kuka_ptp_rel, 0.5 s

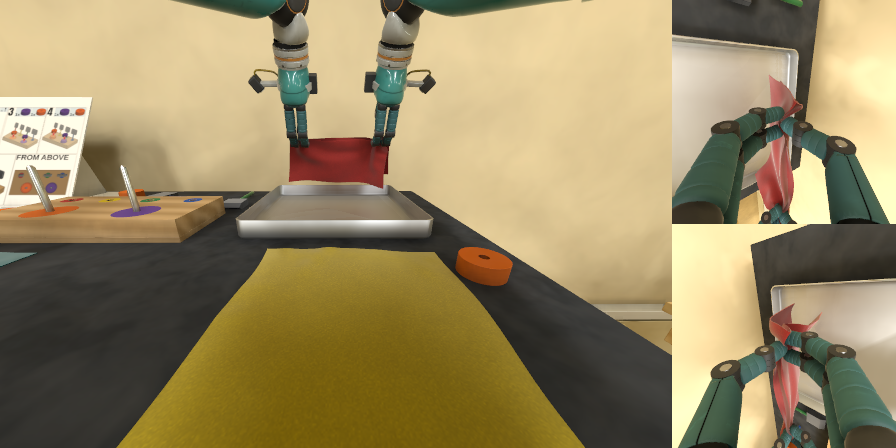R joints 112 42 -67 66 66 -76 -131, 740 -98 160, 54 1 -84, -84 -1 -54, 0, tips 0 -5 142, 12 7 144, -12 6 145. L joints 115 39 -73 63 -112 75 51, 739 80 159, 54 2 -84, 84 -1 54, 0, tips 0 5 142, 12 -8 145, -12 -7 145. Torso joints 405. Base. Head 0 20. Camera 192 0 153, 94 0 -34, 0 -100 0

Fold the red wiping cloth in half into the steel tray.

R: PTP_REL {A1 -2.15, A2 -5.86, A3 -1.54, A4 -11.14, A5 -7.45, A6 11.85, A7 -1.90}
L: PTP_REL {A1 -2.81, A2 -4.61, A3 -1.70, A4 -10.13, A5 -6.75, A6 -11.91, A7 -2.34}
